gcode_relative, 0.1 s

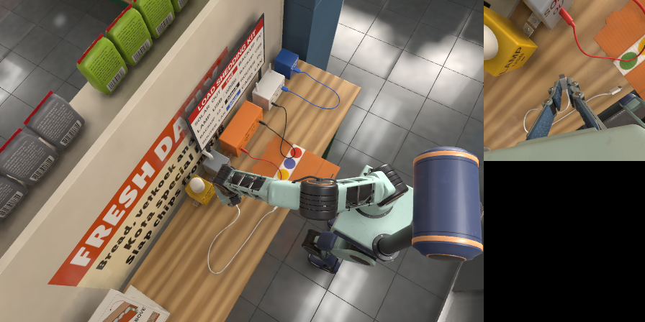R 464 244 78, -1 0 -100, -51 -86 1, 15. Base. Camera 166 489 1451, 24 -27 -93, -85 -52 -7

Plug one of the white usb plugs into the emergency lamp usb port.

G91 G1 X14.3 Y8.0 Z-3.8 A-0.3 B-0.2 C7.4 S7.8
